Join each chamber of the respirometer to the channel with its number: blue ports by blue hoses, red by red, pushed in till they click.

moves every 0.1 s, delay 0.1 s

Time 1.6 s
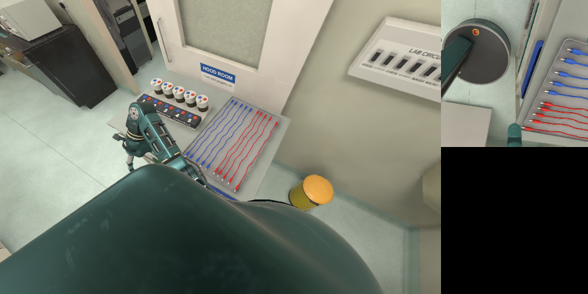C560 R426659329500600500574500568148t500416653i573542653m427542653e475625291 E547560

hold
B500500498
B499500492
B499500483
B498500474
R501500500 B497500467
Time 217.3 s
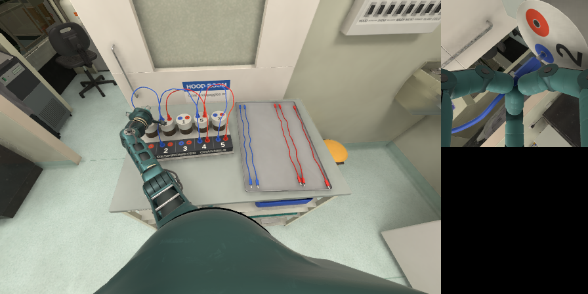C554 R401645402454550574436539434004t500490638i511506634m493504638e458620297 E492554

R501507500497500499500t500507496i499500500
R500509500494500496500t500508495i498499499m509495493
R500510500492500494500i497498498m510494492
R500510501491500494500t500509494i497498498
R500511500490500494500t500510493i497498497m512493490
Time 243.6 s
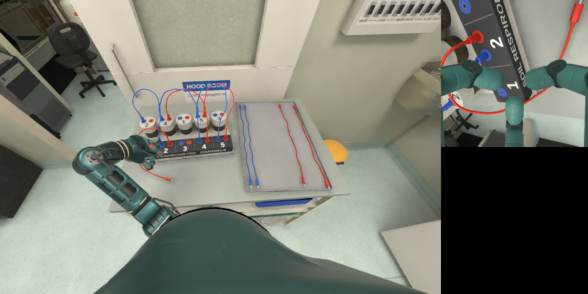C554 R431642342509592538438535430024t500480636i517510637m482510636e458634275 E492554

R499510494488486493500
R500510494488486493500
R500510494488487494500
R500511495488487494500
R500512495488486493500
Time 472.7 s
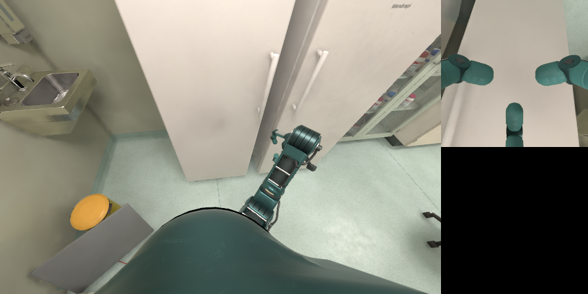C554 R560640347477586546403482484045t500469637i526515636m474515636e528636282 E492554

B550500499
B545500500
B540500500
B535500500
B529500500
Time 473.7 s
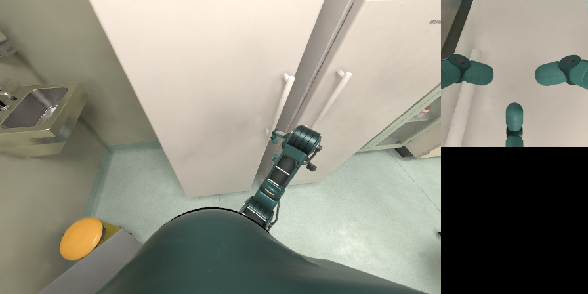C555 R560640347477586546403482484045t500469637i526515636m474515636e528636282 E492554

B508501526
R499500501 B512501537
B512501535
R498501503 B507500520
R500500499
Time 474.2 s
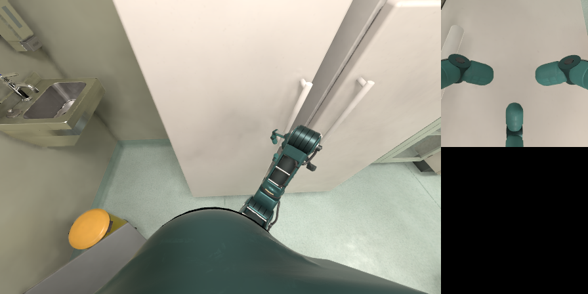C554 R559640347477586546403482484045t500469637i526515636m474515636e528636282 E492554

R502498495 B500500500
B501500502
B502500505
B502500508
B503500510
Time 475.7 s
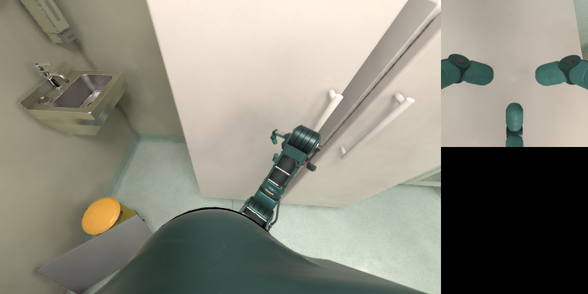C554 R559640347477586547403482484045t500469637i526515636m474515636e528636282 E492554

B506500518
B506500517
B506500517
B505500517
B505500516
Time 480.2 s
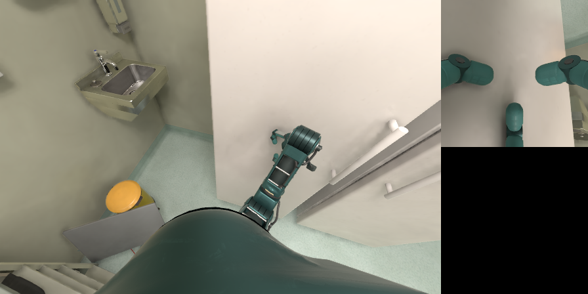C554 R559640347477585547403483484045t500469637i526515636m473515637e528636282 E492554

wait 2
E505503
E524512
E549525
Rm499500500 E565533
E560531
hold
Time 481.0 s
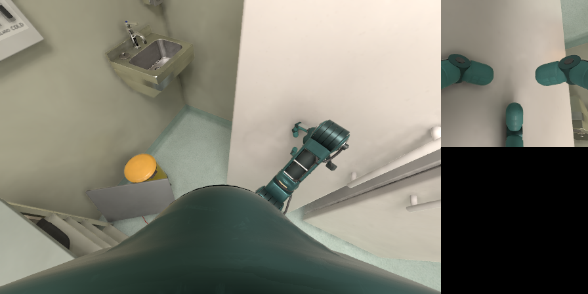C560 R581638334487585550402483504045t500469637i526515636m473515637e537634277 E503560

hold
hold
Rm499500499
hold
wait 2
R488500503500497500500
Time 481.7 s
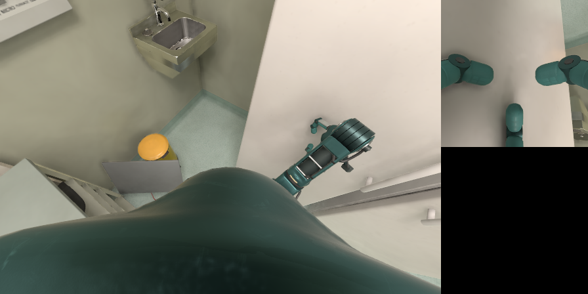C563 R590637327492585551402483513045t500469637i526515636m473515636e541634274 E508563

R474500506500494500500m499500501
R461500509501491499500m500500501
R452500511501489499500
R448500512501488499500
R449500513501488499500
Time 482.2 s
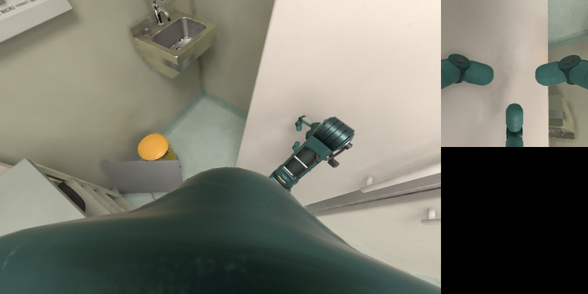C563 R574637331486585551401484501045t500469637i526515636m473516637e534637275 E508563

R449500514501488500500
R450500516502487500500
R451500517502487500500
R451500519501488500500
R451500520500488501500
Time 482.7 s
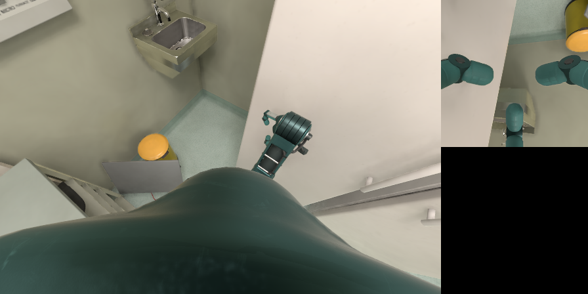C563 R544637340476584548404486476045t500469637i526515636m473516637e520641277 E508563

R451500520500488501500
R452500521500488501500
R451500521499488501500
R451500521498488501500
R452500521498489501500
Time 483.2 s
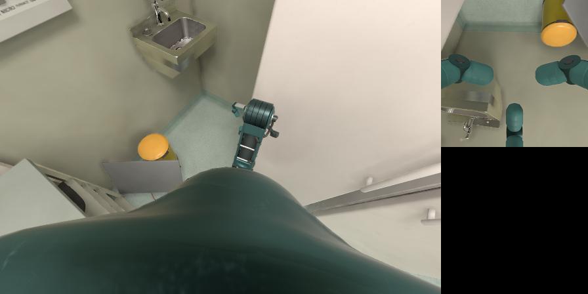C563 R519637350466585541411485457045t500469637i526515636m473516637e513640282 E508563

R452500521499489501500
R453499520499490500500
R462499516499492500500
R472499512499494500500
R486500506500496501500
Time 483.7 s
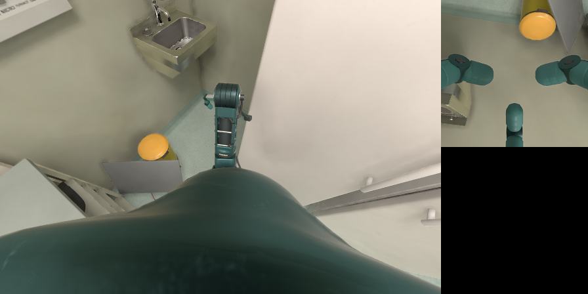C563 R495637360459586531421483442045t500469637i526515636m473516637e503636290 E508563

R496500502
hold
hold
hold
B502500506
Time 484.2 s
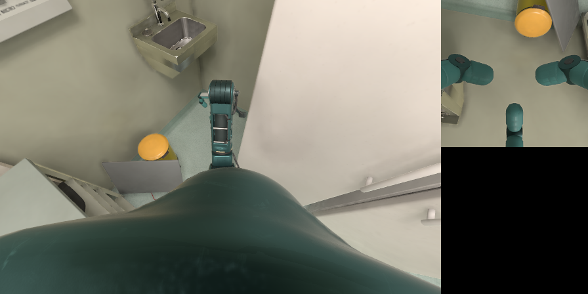C563 R491637362457585530423482439045t500469637i526515636m473516637e502635292 E508563

B507500516
B512500528
B516501538
R499501502 B520501548
B523501557
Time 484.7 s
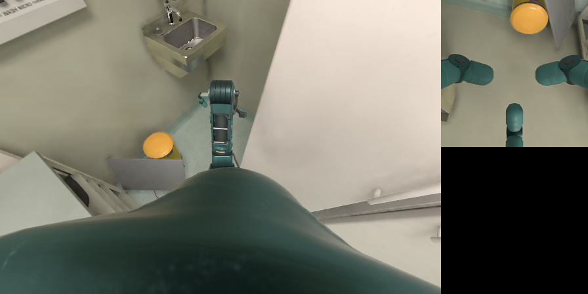C563 R491637362457585530423482439045t500469637i526515636m473516637e502635292 E508563

R498500500 B526502564
B529502570
B531502573
B532502577
B533502579
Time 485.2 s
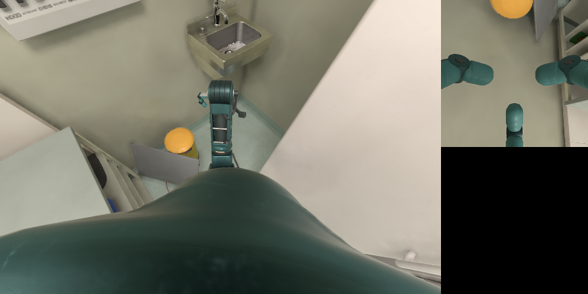C563 R490637362457585530423482439045t500469637i526515636m473516637e500635294 E508563

B533503579
B532502576
B530502572
B528502567
B526502562
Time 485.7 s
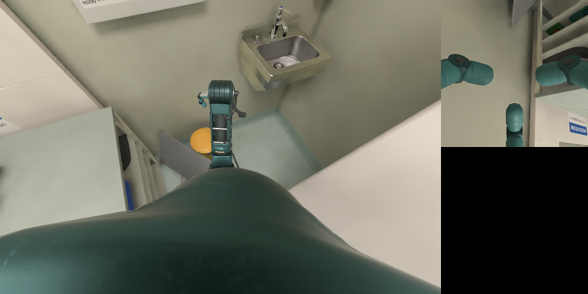C563 R490637362457585529423482439045t500469637i526515636m473516637e502635291 E508563

B522502552
B518501542
B514501532
R501499498 B509501522
B505501512
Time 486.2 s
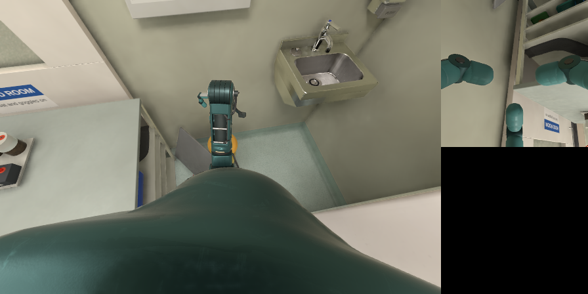C563 R490637362457585529423482439045t500469637i526515636m473516637e502635292 E508563

R502500499
hold
hold
hold
hold
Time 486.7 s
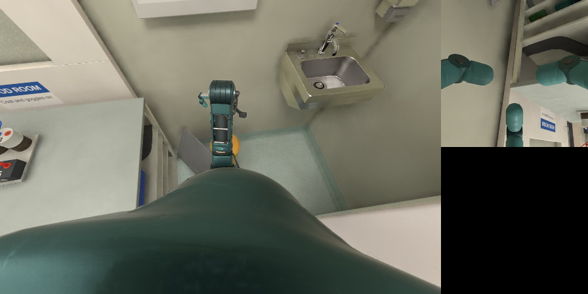C563 R491637362457585530423482439045t500469637i526515636m473516637e502636292 E508563

B500500500
R500502500
R500505500e500505500
R500508500e500509501
R500511500e500512501
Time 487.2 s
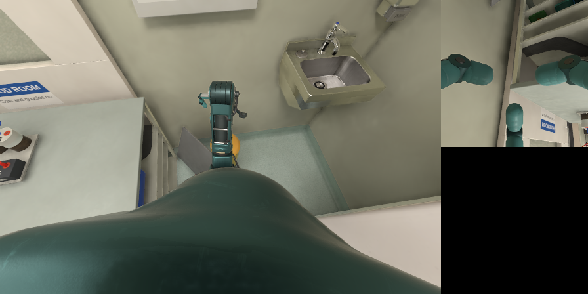C563 R491638362457585530423482439045t500469637i526515636m473516637e502635291 E508563

R500514500e500515501
R500518500e500518500
R500520500e500520500
R500523500e500522498
R500526500e500523497
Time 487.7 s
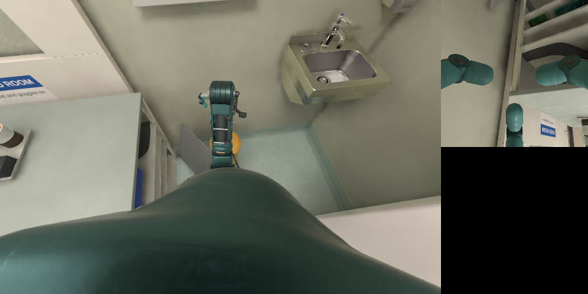C563 R491638362457585530423482439045t500469637i526515636m473516637e502634291 E508563

R500524500e500522498
R500522500e500521499
R500520500e500521500
R500520500e500521501
R500521500e500521500
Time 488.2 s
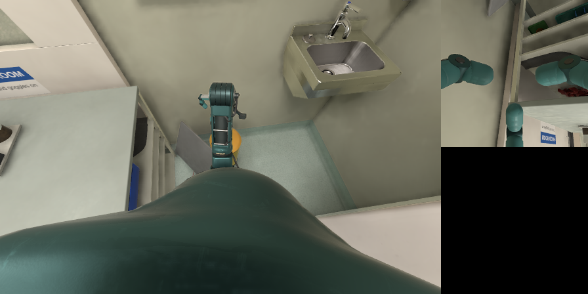C563 R491639362457585530423482439045t500469637i526515636m473516637e502635290 E508563

R500521500e500521500
R500521500e500521500
R500521500e500521500
R500520500e500521500
R500519500e500520501
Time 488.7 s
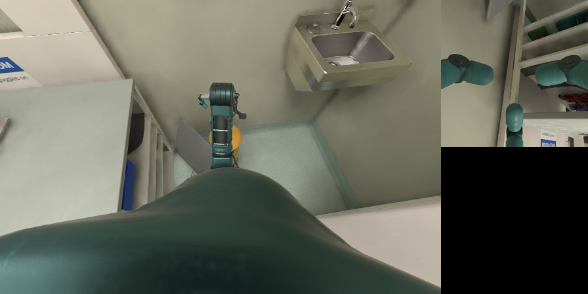C563 R491639362457585530423482439045t500469637i526515636m473516637e502635290 E508563

R500520500e500520500
R500521500e500520499
R500521500e500520499
R500520500e500520500
R500519500e500520501
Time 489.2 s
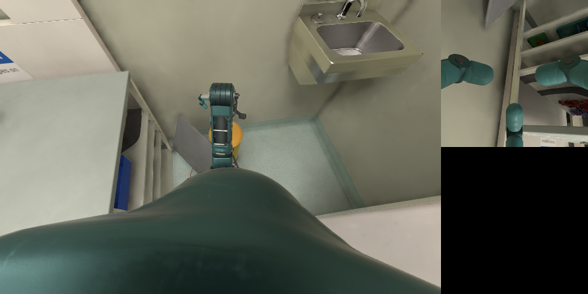C563 R491639362457585530423482439045t500469637i526515636m473516637e502635290 E508563

R500519500e500520501
R500520500e500520501
R500520500e500520501
R500521500e500521500
R500521500e500521500
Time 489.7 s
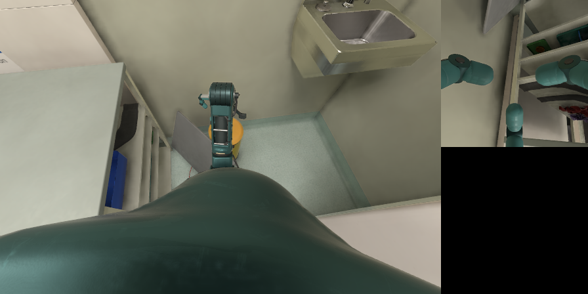C563 R491639362457585530423482439045t500469637i526515636m473516637e502635290 E508563

R500521500e500521499
R500520500e500520500
R500520500e500520501
R500520500e500521501
R500521500e500521500
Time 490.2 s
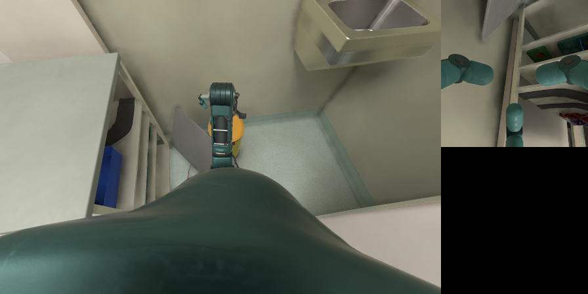C563 R491639362457585530423482439045t500469637i526515636m473516637e502636290 E508563

R500521500e500521499
R500520500e500520500
R500520500e500520500
R500519500e500520500
R500520500e500520500
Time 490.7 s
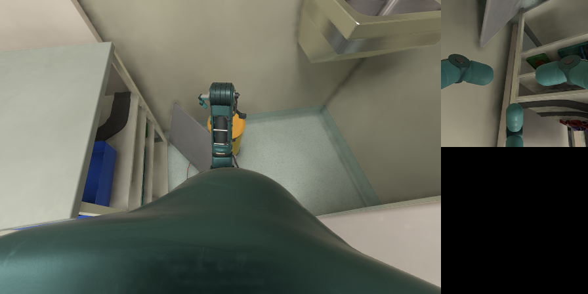C563 R491639362457585530423482439045t500469637i526515636m473516637e502635290 E508563

R500520500e500520500
R500520500e500520500
R500519500e500520500
R500519500e500520500
R500520500e500520500
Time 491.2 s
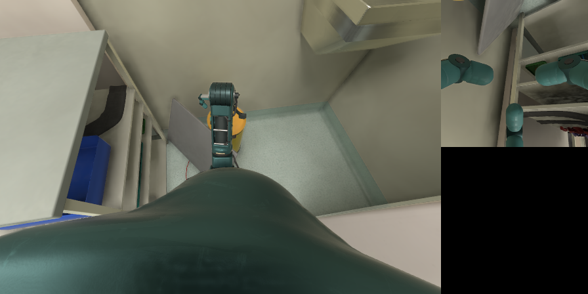C563 R491639362457585530423482439045t500469637i526515636m473516637e502635290 E508563

R500519500e500520501
R500516500e500519503
R500511500e500515504
R500509500e500511502
R500506500e500506500
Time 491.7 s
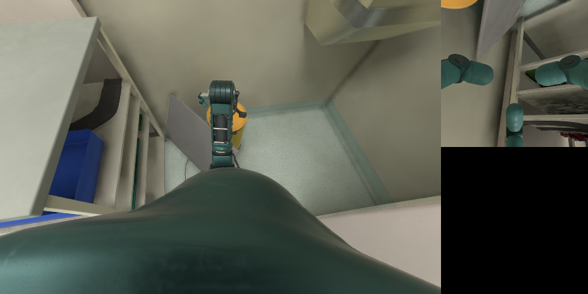C563 R491637362457585530423482439045t500469637i526515636m473516637e502635292 E508563

hold
hold
hold
R496502509500499501500
R492503520500499502500
R487503532500498504500
